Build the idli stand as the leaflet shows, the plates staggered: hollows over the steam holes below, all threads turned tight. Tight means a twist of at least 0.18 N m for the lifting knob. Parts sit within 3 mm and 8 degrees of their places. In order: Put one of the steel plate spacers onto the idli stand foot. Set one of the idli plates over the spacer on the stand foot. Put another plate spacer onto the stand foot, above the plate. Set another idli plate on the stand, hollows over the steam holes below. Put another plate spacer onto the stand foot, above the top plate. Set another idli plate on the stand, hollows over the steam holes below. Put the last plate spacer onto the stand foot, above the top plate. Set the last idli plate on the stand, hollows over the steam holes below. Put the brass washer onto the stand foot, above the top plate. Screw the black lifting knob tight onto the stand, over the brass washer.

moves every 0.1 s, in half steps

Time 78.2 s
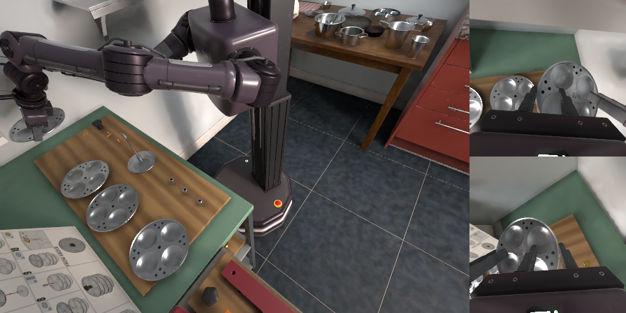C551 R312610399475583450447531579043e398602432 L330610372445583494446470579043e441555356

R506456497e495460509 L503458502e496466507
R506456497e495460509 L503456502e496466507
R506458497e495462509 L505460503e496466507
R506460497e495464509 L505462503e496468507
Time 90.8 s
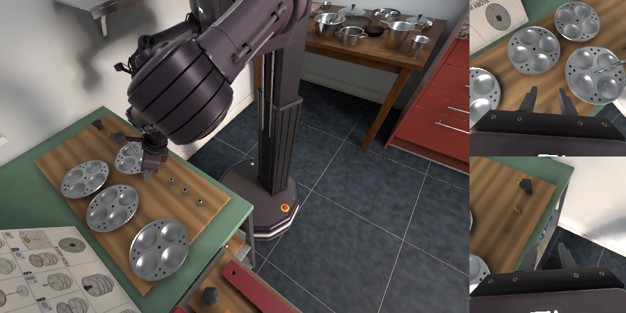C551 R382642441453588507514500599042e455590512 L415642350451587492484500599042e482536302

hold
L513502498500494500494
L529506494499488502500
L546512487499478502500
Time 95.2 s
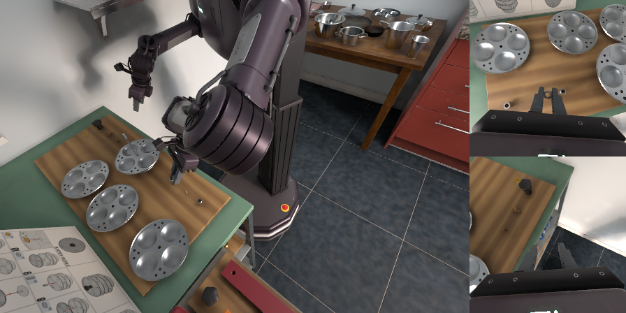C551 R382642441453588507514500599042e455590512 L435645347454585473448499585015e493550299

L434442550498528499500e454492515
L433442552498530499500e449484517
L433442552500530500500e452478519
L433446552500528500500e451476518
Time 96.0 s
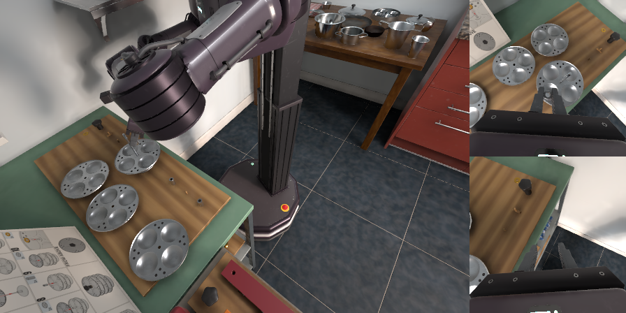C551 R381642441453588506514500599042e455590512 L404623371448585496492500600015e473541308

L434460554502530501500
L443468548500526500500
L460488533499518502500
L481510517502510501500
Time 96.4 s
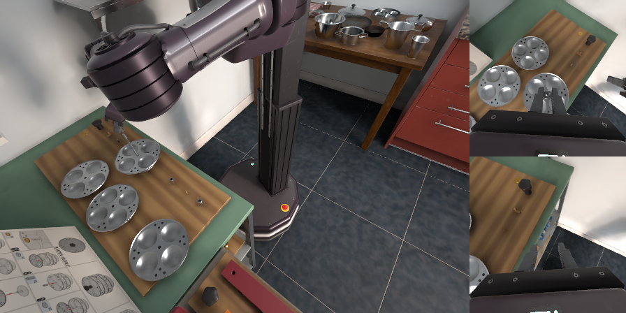C551 R381642441453588506514500599042e455590512 L392619381448585505509500600015e465538314

L496512507502504501500
hold
L504498498
hold
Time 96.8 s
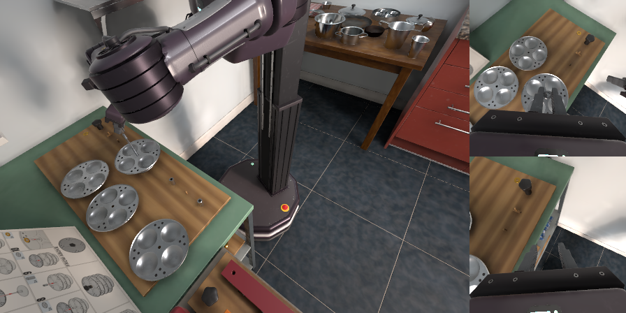C551 R381642441453588506514500599042e455590512 L392620381447585506510500599015e465539314

hold
hold
hold
L504498498
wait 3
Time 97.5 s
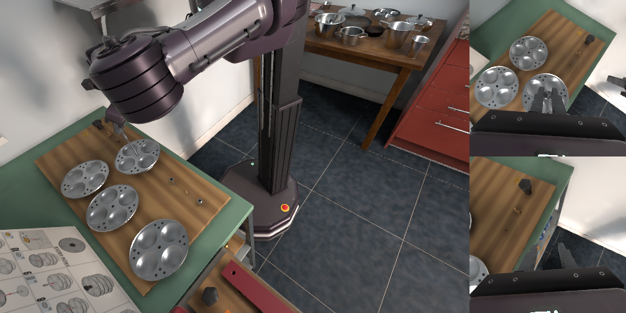C551 R381642441453588506514500599042e455590512 L392620381447585506510500599015e465539314

L502504497
L503510495
L504516498
L503522499
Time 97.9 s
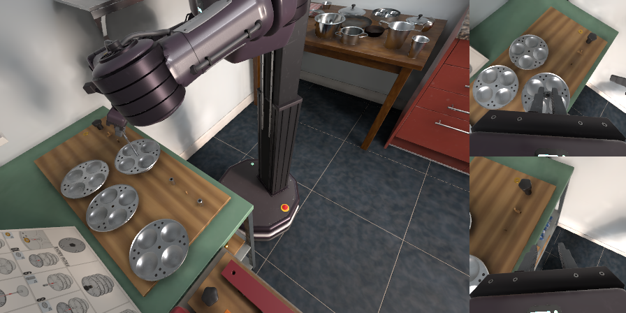C551 R381642441453588506514500599042e455590512 L392623380447585506510500599015e465540314

L503538499
L503554499
L503566499
L503570499
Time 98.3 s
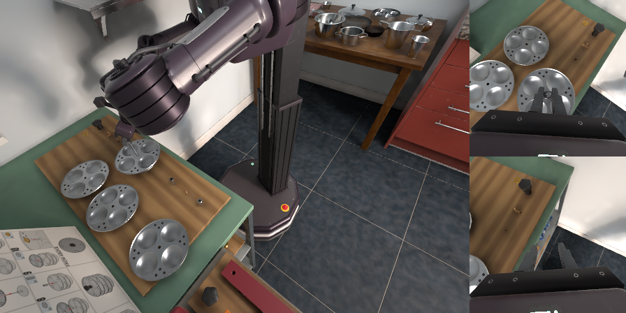C551 R381642441453588506514500599042e455590512 L392636380448585505510500600015e465546315

L503568499
L503564499
L503548499
L503530499500502500521
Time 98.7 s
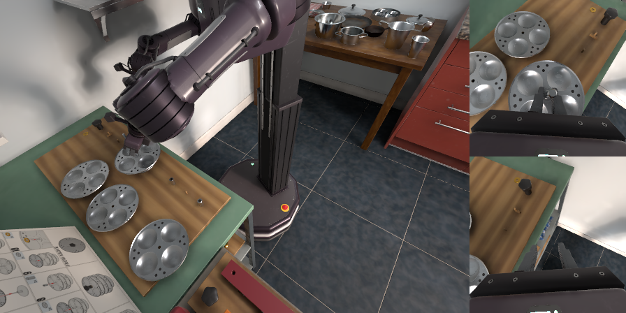C551 R381642441453588506514500599042e455590512 L392648380447585505510500600015e465553318

L503514499
hold
hold
hold
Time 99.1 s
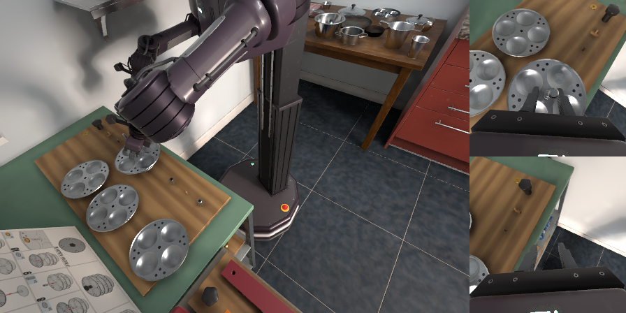C551 R381642441453588506514500599042e455590512 L392650380448585506511500599036e465553319

hold
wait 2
R496498484498496499500 L503484499
R488498465496490500500 L508466498
R477498440496484500500 L530452496
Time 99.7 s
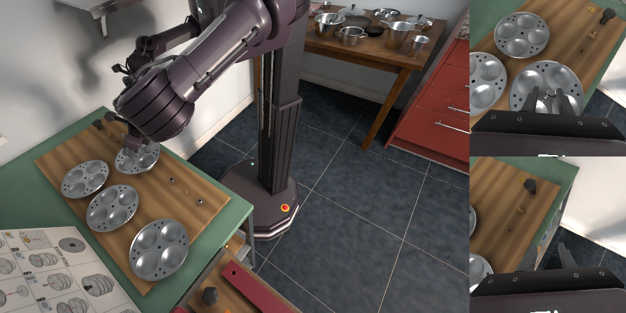C551 R380642439453588504511501599042e454592509 L392647380448585506511500599036e465552317

R468498419494478499500 L553446496500498500506e521470468
R463498405490476497500 L575452497502492501500e529476466
R463498400490474497500 L589464498504486500500
R463498400489472498500 L591474495509480501500
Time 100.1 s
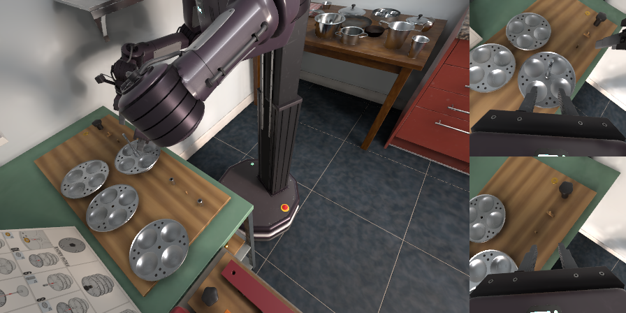C551 R371642418456589490492507599042e445597495 L407636379447585505505498600042e472547310

R467500400489472498500 L580482486511474502500
R474502397490472497500e458504429 L547494462511468502500
R482504395490472497500e459500430 L510506434511468502500
R490508393489472498500e461494436 L483514417512468503500
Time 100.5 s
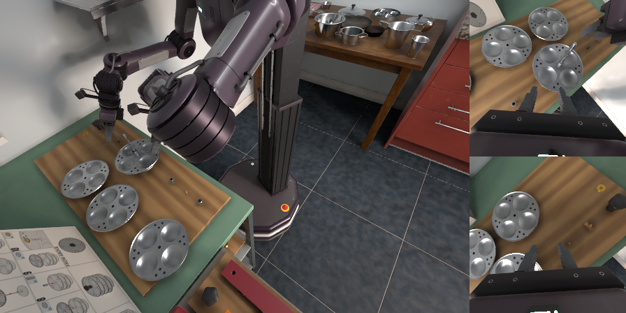C551 R364643395461589474471515595042e435598480 L418634371445584500483490598042e483548303

R499510393489472498500 L471518410512468503500
R508512394488474497500 L468520408512468503500
R515516398489474496500 L468520408510470503500
R521516399490474497500 L467522409510470503500
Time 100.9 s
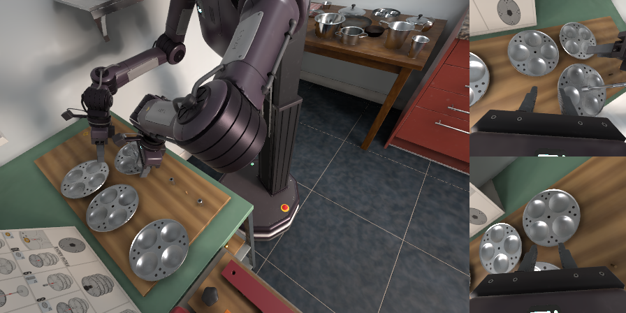C551 R364646371470587460453523585042e428595466 L410639350445583494460480590042e492548299

R523516400489474498500e483484430 L466524411511472502500e508502498
R523516405489474498500 L464528415511474502500e499504502
R520516413492478498500 L463530416510474503500e495510504
R517512434494484499500 L464530422508476502500
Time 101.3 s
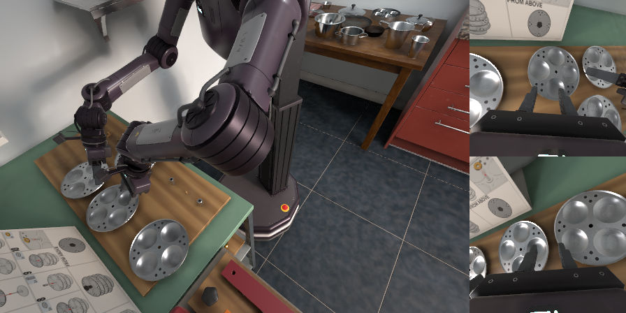C551 R368650351479585451439528574042e424591451 L402645332445583490444473579042e494549298

R512506459494488499500 L467528433506480501500
R507502483 L475520451503486502500
L484512468502492501500
L494506487502496501500
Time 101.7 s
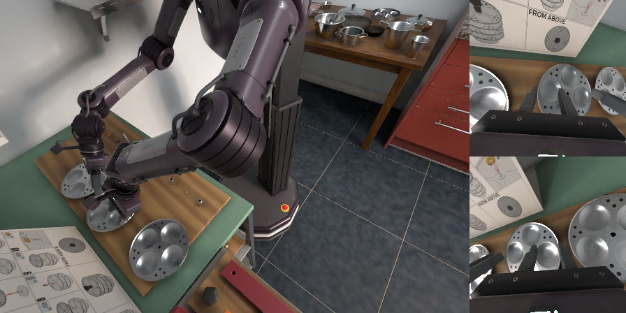C551 R370651342484583447434531569042e423589446 L395651318446583486434469569042e492552300

L498500499
hold
hold
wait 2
L500496504
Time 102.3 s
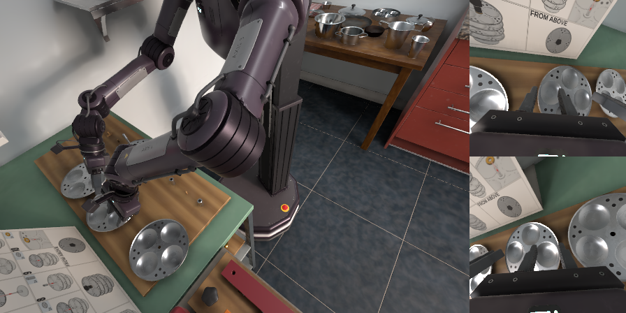C551 R370651343484583447434531569042e423589446 L395652317446583486434469568042e491552300

L500496507
hold
L501498503
R501498503
hold
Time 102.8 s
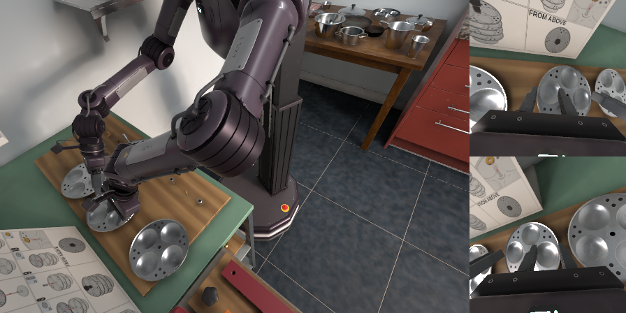C551 R370651343484583447434531569042e423589446 L395651318446583486434469568042e491552300

R501502503 L501504503
R500514507 L501514503
R500524507 L501524503
R501526505 L501528503
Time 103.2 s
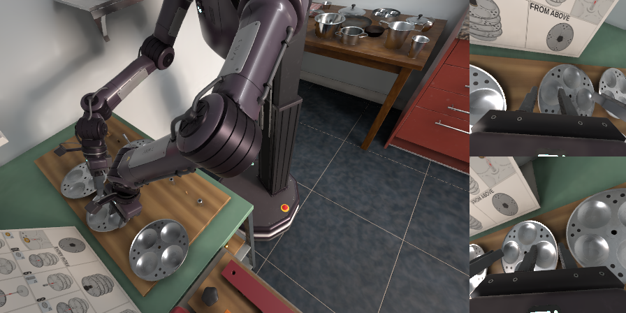C551 R370655343484583447434531569042e423589446 L394655318446583486434469568042e490554301

R502522501 L500524504
R505516499 L497514505
R508508498 L497508510
R509502496 L494502510
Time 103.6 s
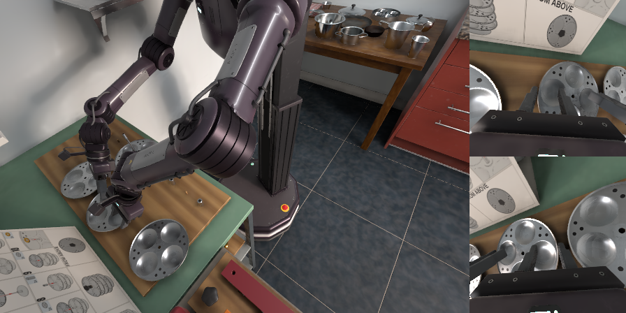C551 R371659342484583447434531569042e423588445 L393659319446583486434469568042e489556303

R508498498 L495498509
hold
R505498499
hold
R505496499
hold
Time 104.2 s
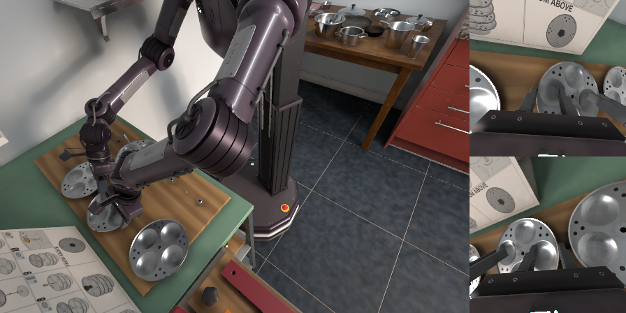C551 R371659342483583447434530569043e424588445 L393659319447583485434469568043e488556303

R505488499 L498490508
R505474499 L498474508
R506456501 L498454508500502500500
R508434509498502499500 L497434512500504500500
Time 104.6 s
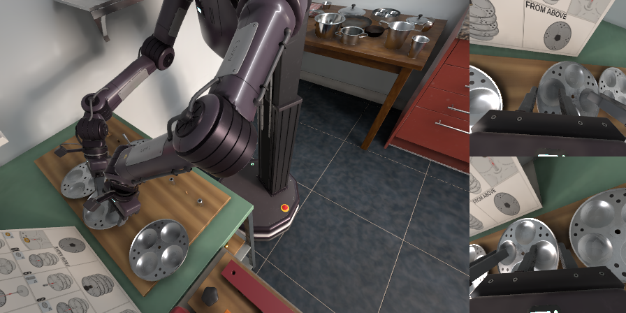C551 R371653342483583448435530569043e423589446 L393653319447584485434470569043e489554302

R511420518498504499500e505512519 L498418520501506503500e507462483
R510410522498506499500e509512517 L499410525501510503500
R512408528498510499500e509510512 L497406529502512501500
R513408533498510499500e512508507 L498406531502512501500
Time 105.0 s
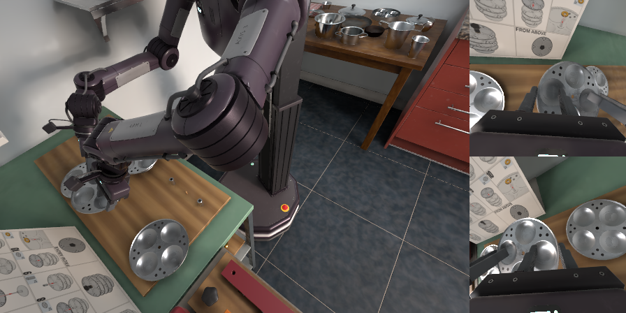C551 R373634348480583449439530573043e425592452 L393634323446583489439470573043e492545298

R517414542498512499500e519512504 L499412538502514501500
R521422556498516499500e529518505 L501420551500518500500
R524436571500520500500e543524506 L502432565502522501500
R527452585500524500500 L503452578502526501500
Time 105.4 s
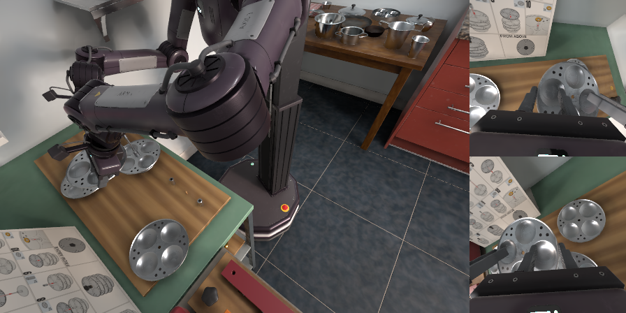C551 R377618362472583452450530581043e433597454 L394618334445583497449469581043e493538297

R531470594498526499500 L503468587500528500500
R532486597498526499500e590532508 L503484592502528501500
R532496597499526497500e605530510 L504492593502528501500
R534500598501528498500e594520524 L506496594502528501500
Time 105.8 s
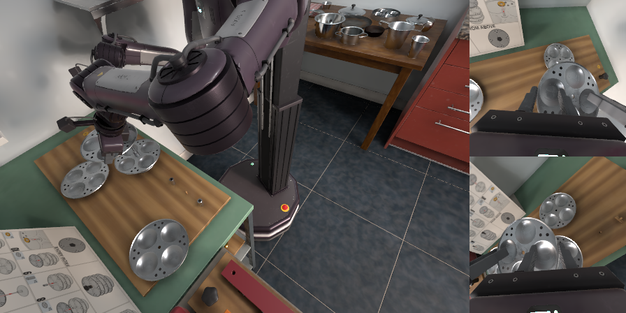C551 R383616380465583457465531588043e453604457 L395616350445583506465470589043e488538298

R531504587500524500500e558512552 L505502584502526501500
R521516563500518500500e511504580 L503516564502520501500
R511526537500510500500 L500524539502512501500
R505528515 L501528519
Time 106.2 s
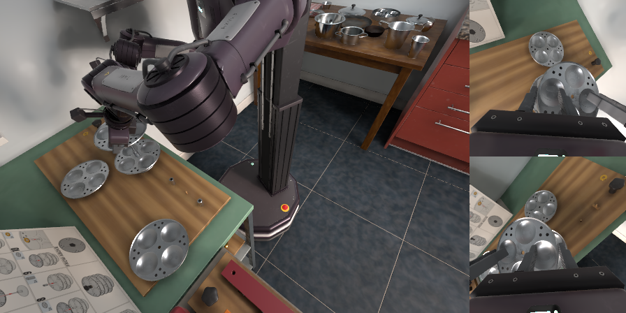C551 R388620395459583463478530593043e459605474 L396620364446583515478470593043e483540301

R503522502 L500520507
L504508505
hold
R504496500
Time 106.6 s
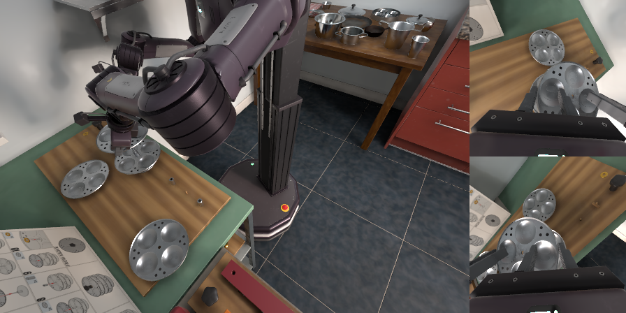C551 R388622395459583463478530593043e455603481 L396622364446583515478469593043e483541301

hold
hold
L500498504
R503502499 L500502504
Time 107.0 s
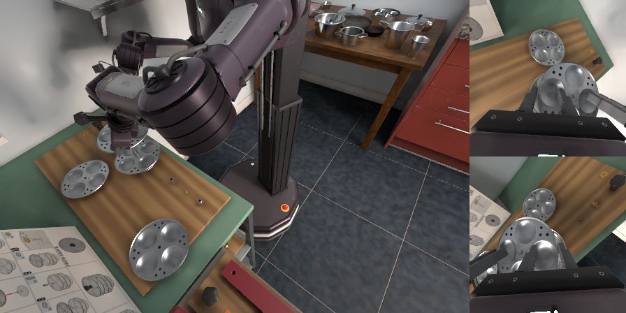C551 R388623395459583463478530593043e455603481 L395622364446583515478469593043e483541301

R503514499 L501514505
R503530499498500499500 L503530506500500500500
R503550499 L503550506501500498500
R501562498498498499500 L503562506
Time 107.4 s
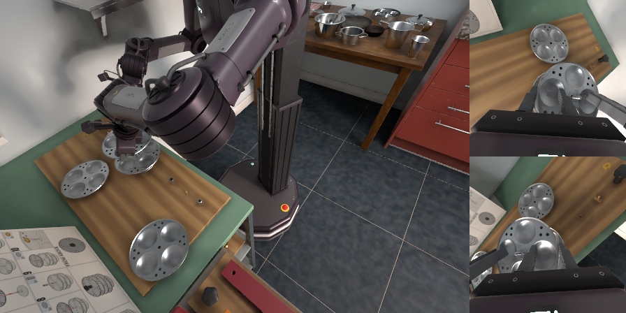C551 R389632395460584463478530593043e448599492 L396631364447584514477470593043e482545303

R500564500 L503564506
R503558499500498500500 L501558505502498501500
R503542499 L501542505
R502524501 L504524505e491508508
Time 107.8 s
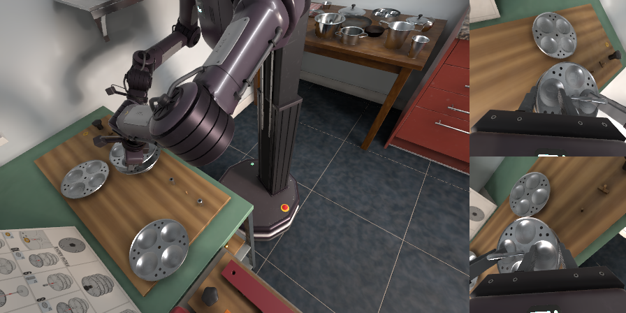C551 R388643395461584463477530593043e441594499 L396643364447584514476469592043e481551305

R502510504 L504510500
R500500507 L505500496
R499498513 L506498490
R498498515 L505498487
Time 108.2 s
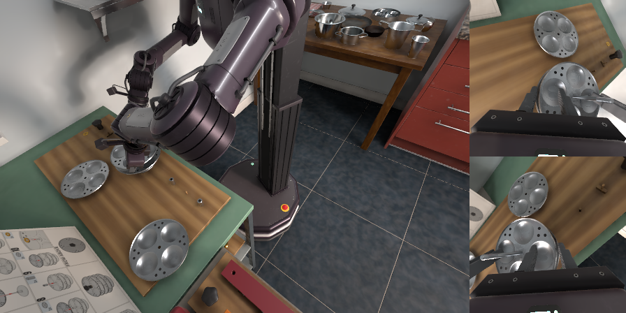C551 R388644397461584462477531592042e441593501 L396644363447583515477469592042e482551304

hold
hold
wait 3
L503498499
L504500498
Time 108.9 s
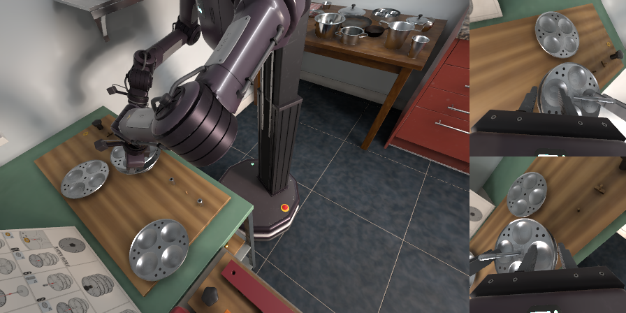C551 R388644398461584462477531592042e441593501 L396644362447583515477469592042e482551304

hold
hold
L502498501
R502498501 L502496501
R499486506e508508493 L503484495
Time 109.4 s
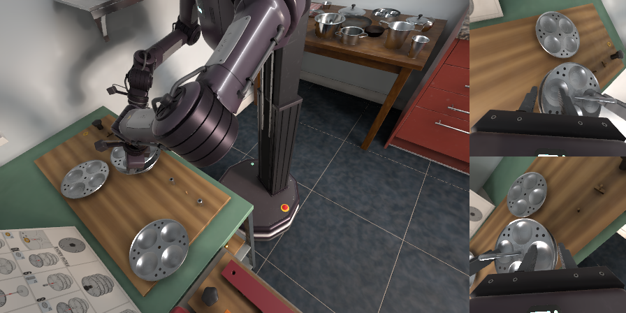C551 R388644398461584462477531592042e441593501 L397644362447583515477469592042e483551304

R491472511e512510491 L507472488498500499494
R466476499500494500500 L532478484489504498500
R438488480500486500500 L563492483479506500500
R419500465500482500500 L583506483475508499500
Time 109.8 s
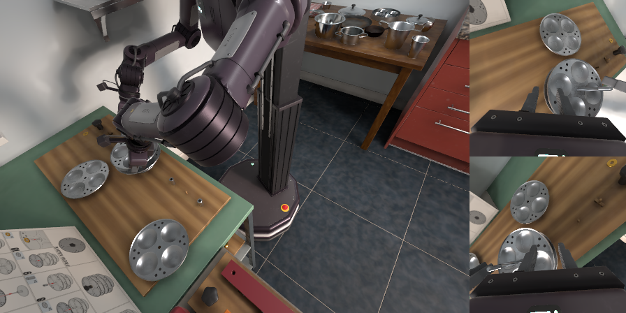C551 R380640397462584460472531591042e440595496 L404640358447585509479477595036e487547301

R409508457500482500500 L595516483475508499500
R409512454500480500500 L591530486475506499500
R412512456499480502500e440484428 L582538490478506499500
R411512458499482502500e442476428 L561536494482506499500
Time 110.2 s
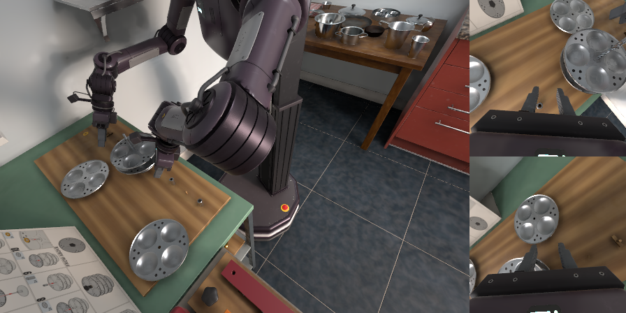C551 R359643387469584455459531586042e426593481 L423646355448585496484495599036e495548298

R409512457499482502500e437466422 L540528495488504500500
R411512458499482502500 L519514499
R418512462499482502500
R437508473499486502500
